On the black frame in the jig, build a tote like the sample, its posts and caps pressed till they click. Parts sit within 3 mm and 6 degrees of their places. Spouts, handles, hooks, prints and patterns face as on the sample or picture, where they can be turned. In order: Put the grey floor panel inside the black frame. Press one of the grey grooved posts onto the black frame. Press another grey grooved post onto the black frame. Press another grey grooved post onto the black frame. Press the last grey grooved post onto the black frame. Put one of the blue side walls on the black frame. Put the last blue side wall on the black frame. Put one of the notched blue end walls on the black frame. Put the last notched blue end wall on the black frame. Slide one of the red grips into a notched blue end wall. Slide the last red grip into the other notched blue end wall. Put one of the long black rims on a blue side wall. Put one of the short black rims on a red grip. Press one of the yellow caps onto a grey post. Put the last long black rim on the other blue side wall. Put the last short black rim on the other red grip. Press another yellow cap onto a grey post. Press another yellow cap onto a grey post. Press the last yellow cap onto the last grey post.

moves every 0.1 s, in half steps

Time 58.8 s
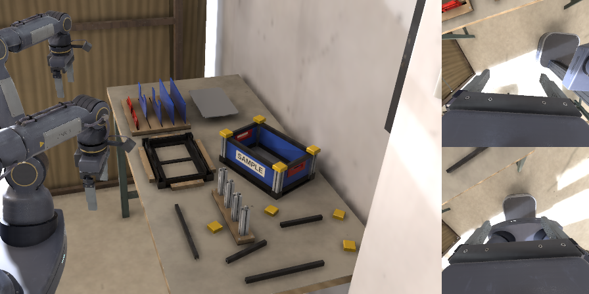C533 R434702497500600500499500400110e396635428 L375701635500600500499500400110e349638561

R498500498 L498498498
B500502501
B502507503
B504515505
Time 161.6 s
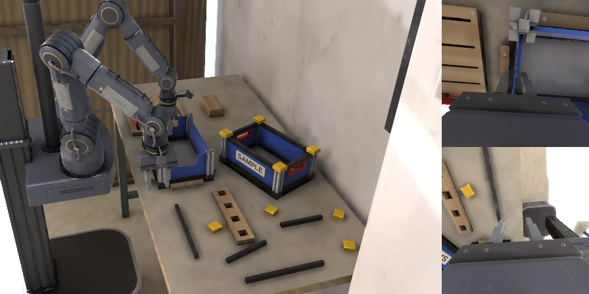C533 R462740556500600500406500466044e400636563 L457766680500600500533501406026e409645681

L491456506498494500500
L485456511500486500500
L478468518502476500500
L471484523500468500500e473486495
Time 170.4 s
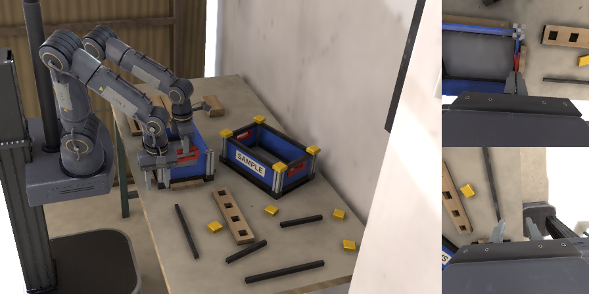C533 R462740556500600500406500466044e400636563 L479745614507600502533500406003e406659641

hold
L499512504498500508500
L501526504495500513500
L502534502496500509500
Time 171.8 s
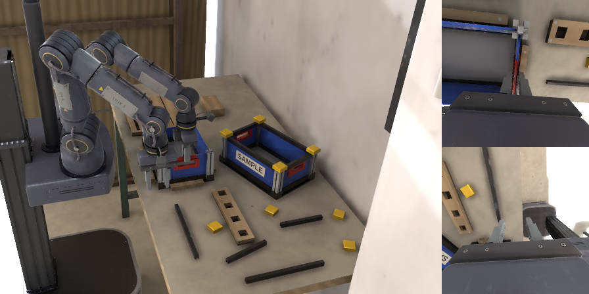C533 R462741556500600500406500466044e400636563 L480754615500600499533499406013e412664641

L498496502
L498492502
L498480500
L495468503500498500500
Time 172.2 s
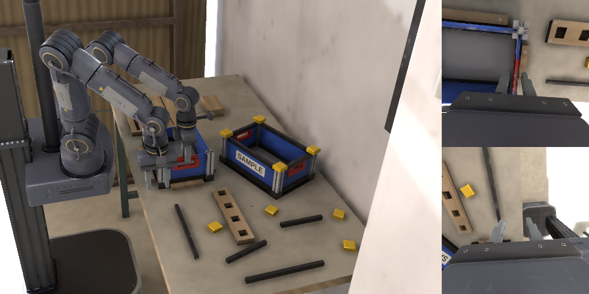C533 R462741556500600500406500466044e400636563 L480752615500600499533499406026e412663642

L486464520500494500500
L476466540500486500500
L463472564500478500500
L453482582500472500500
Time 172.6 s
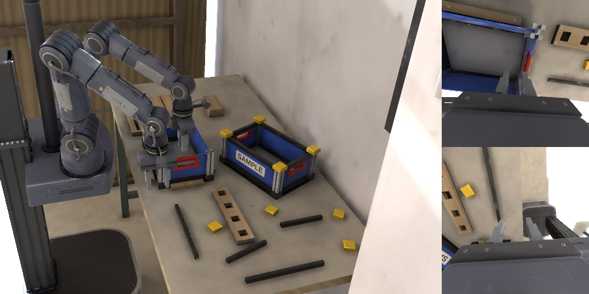C533 R462741556500600500406500466044e400636563 L475745623500600499543499410026e406655646

L449488590502468500500e453454529
L447492593502466500500e453458529
L445494593500468500500e457462532
L447494593500468500500
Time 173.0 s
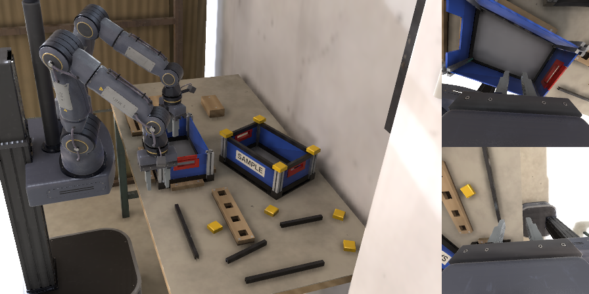C533 R462741556500600500406500466044e399636563 L464743643501600500563499423026e396645654

L447496593500466500500
L447498593500468500500
L444500595502468500500
L447500591502468500500
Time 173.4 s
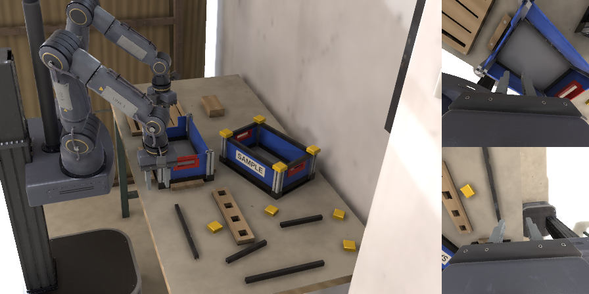C533 R462740556500600500406500466044e400636563 L452743663501600500581499441026e388638663

L447498591500468500500
L447500593500468502500
L447502593502468502500e475486532
L447502589502468500500e476488528
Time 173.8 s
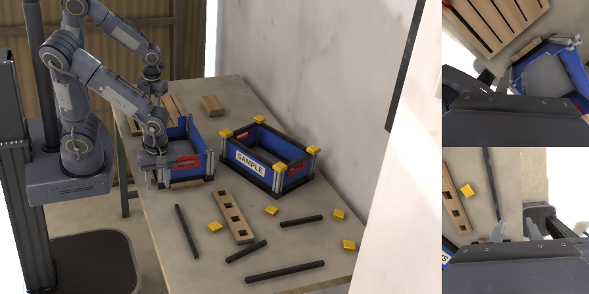C533 R462740556500600500406500466044e400636563 L441744684500600500593500463026e382634672

L447504591502468500500e477490534
L447506593500468500500e480492537
L446508595500466500500
L449510592502468500500
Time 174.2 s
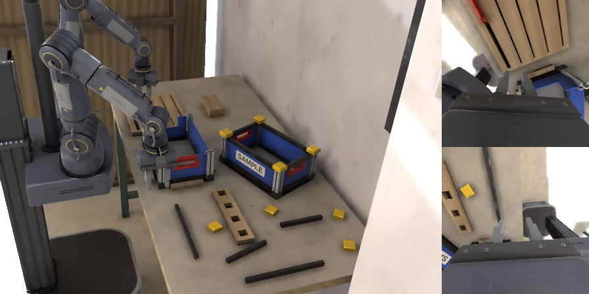C533 R462740556500600500406500466044e400636563 L430745701501600499599499484026e377632681

L447512591502468500500
L449516592502468500500
L449520590502468500500
L450526588502470500500
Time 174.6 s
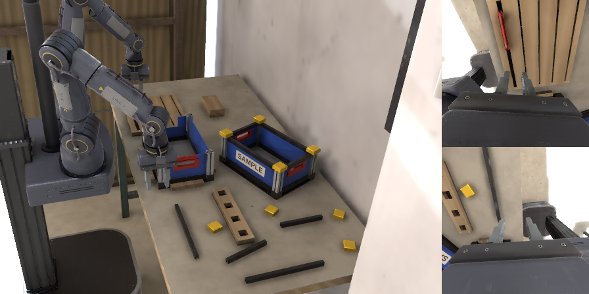C533 R462740556500600500406500466044e400636563 L418749724500600500599500512026e378632689

L452538586500470500500
L458550577500474500500
L469560555502482500500
L479568535502488500500
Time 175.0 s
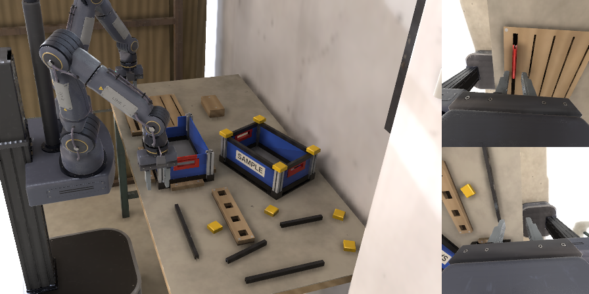C533 R462740556500600500406500466044e400636563 L409760740500600500595500531026e387636702

L489556514
L495534503
L498516500
hold
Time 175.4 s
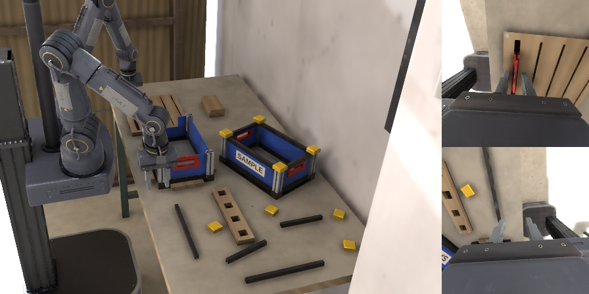C533 R462740556500600500406500466044e400636563 L408769741500600500594500533026e393640708

hold
hold
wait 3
L498498500500498500474
hold
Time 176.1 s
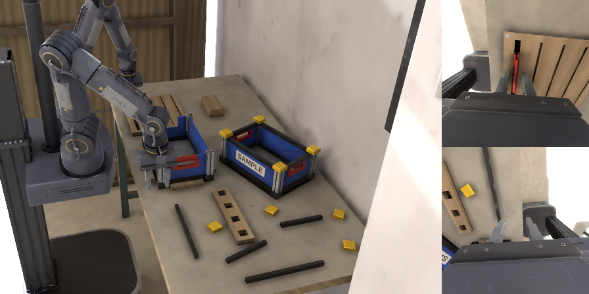C533 R462740556500600500406500466044e400636563 L408768741500600500594500534026e393640708

L498500500500500500500
hold
hold
hold
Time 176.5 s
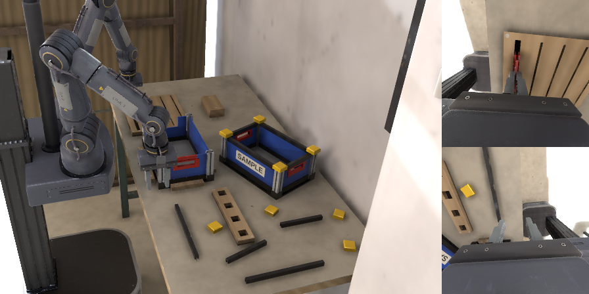C533 R462740556500600500406500466044e400636563 L408769741500600500594500534003e394640708

hold
hold
L498490500
L498474500
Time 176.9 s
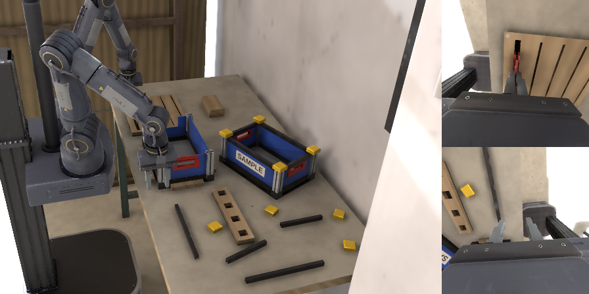C533 R462740556500600500406500466044e400636563 L408768741500600500594500533003e393640708

L505462493500506500500
L516458479502516498500
L525460464502526498500
L531464455502532498500
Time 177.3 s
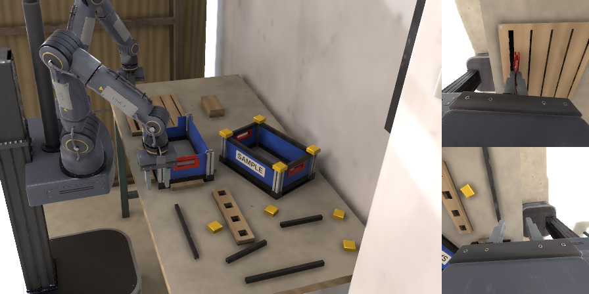C533 R462740556500600500406500466044e400636563 L412758736501600502598499520003e386636700

L536468450502536498500
L537472448502538498500
L537474448502536498500
L536474450502536498500
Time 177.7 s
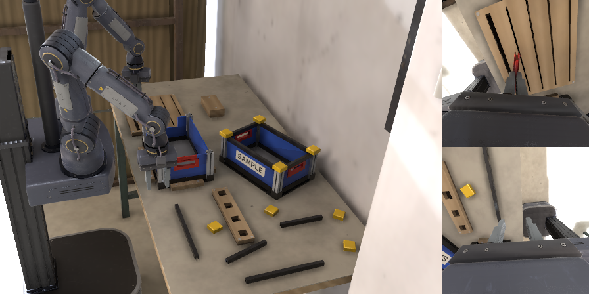C533 R462740556500600500406500466044e400636563 L421752725503600503600498491003e380633693

L538474451502536498500
L539474449502536498500
L539476449503538496500
L536476450503538496500
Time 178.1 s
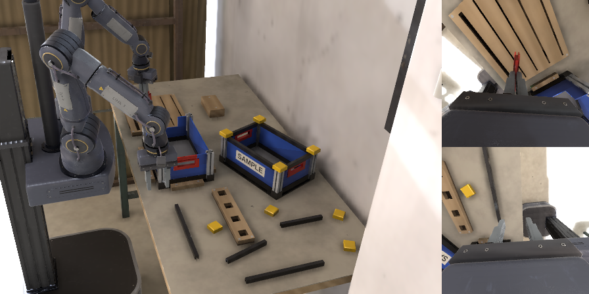C533 R462740556500600500406500466044e400636563 L430747713505600505593497463003e377632689

L536476450502536498500
L536476450502536498500
L536478450502536498500
L538478451504536499500
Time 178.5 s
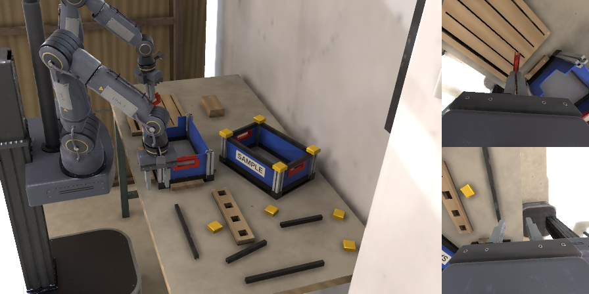C533 R462740556500600500406500466044e400636563 L438742702508600505579497439003e376632687

L536478450504536499500
L537478448503538496500
L536480450501536496500e509502484
L536482450502536498500e514504480
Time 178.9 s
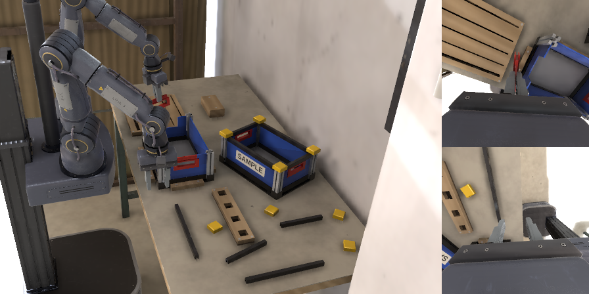C533 R462740556500600500406500466044e400636563 L446738692511599505561498421003e378632683

L537486448502536498500e518506483
L536488450502536498500
L531494459502530498500
L522504470502522498500
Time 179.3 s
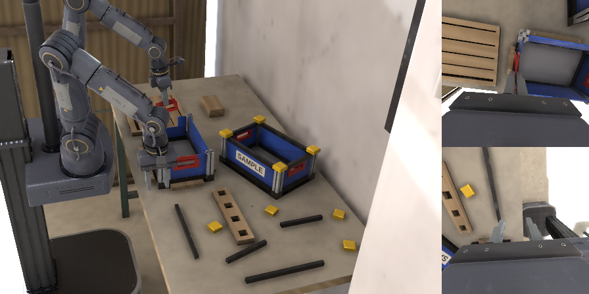C533 R462740556500600500406500466044e399636563 L455736681513599505537500407003e382634679

L511508484500512498500
hold
L498500500
hold
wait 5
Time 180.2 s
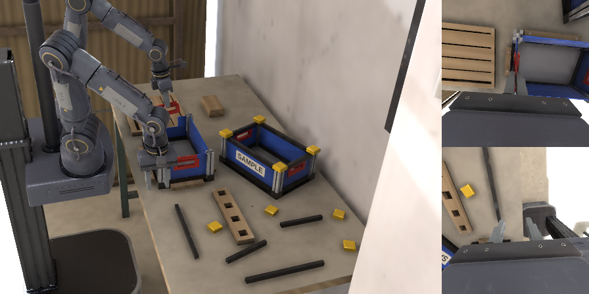C533 R462740556500600500406500466044e400636563 L456737679513599505534500406003e384634678

L497510504500502500500
L497522504
L498526502
L496522501
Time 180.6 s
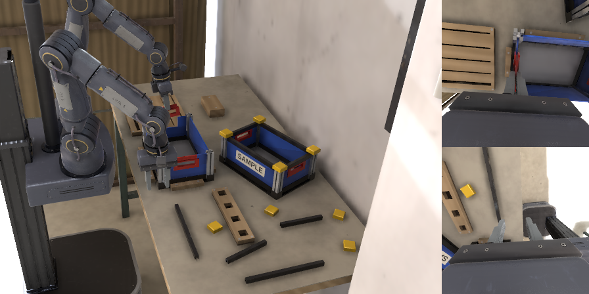C533 R462740556500600500406500466044e400636563 L456741679513599505533500406003e386635678

L492514500
L492510498
L496512499499500506500
L500514502496500511500
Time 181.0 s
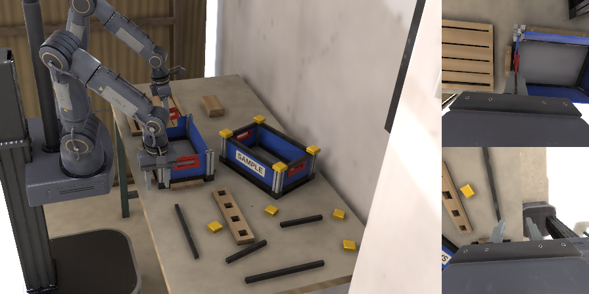C533 R462740556500600500406500466044e400636563 L455744679512599504533500406003e388636677

L502508502496500509500
hold
hold
hold
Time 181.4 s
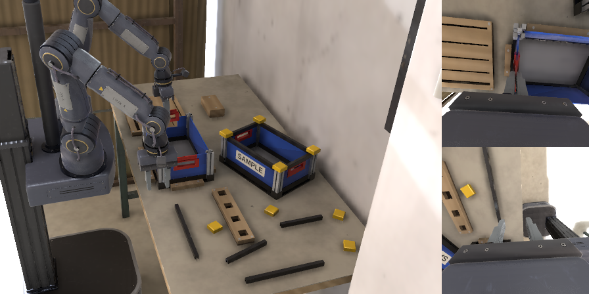C533 R462740556500600500406500466044e399636563 L456745679507600502533500406003e391637677

L500512502496500507500
L502526502495500513500
L501532504496500509500
L500530502499500504500
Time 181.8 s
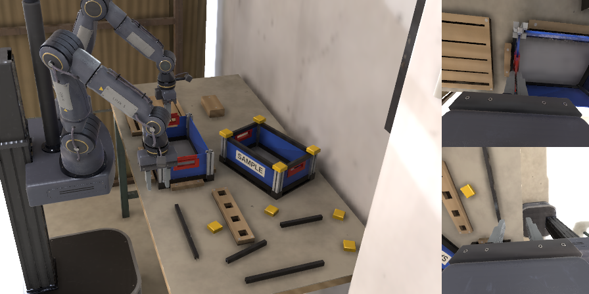C533 R462741556500600500406500466044e399636563 L456750680501600500533500406003e397639678

L498524502
L498518502500500500500
L498510502
hold
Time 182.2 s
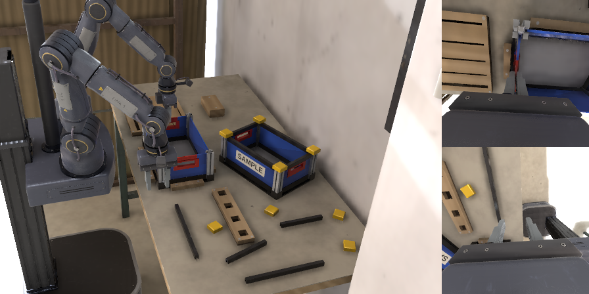C533 R462740556500600500406500466044e400636563 L456754680500600500533500406003e400641677

hold
R507510505 L498502502500500500523
R518526512
R532546523 L498500502
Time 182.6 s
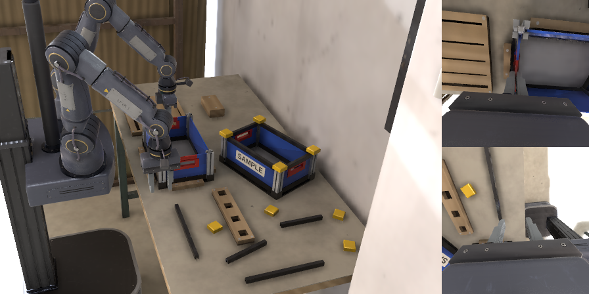C533 R465745557500600500406500466044e404636564 L456754680500600500533500406005e400641677

R543564529
R547576530 L498498500
R543580529 L498492500
R536578524 L498480502
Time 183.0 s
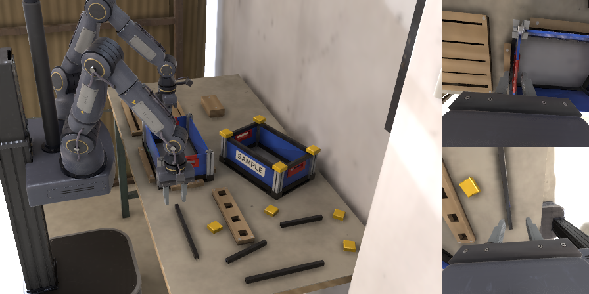C533 R476762564499600500406499466044e426641566 L456753680500600500533500406026e400640677

R525570517 L499470506
R512552511 L509458524
R505530505498502498500 L524452545
R500514502 L531458559
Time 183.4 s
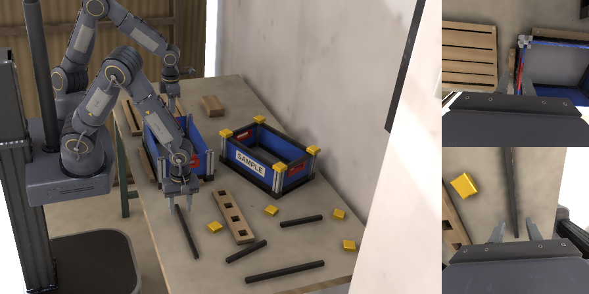C533 R479773566500600500406500467044e438646567 L460744686500600500533500406026e397639681

L531472561
L523482547
L513490529
L505496513
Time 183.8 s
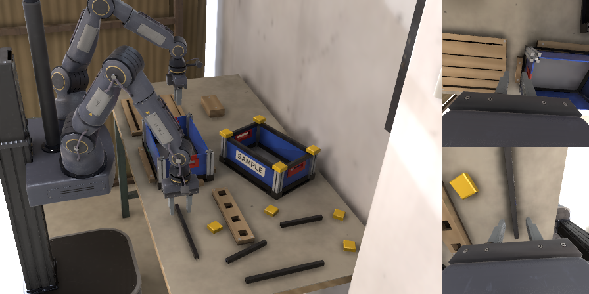C533 R479773565500600500406500467044e439646567 L465741695500600500533500406026e399640685

L499498504
hold
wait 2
R500510502
R500524502
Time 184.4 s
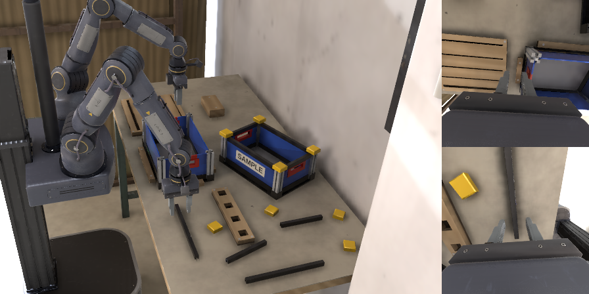C533 R479773565500600500406500467044e440647567 L465740695500600500533500406026e399640685

R500526502
R498520500
R498512500
hold
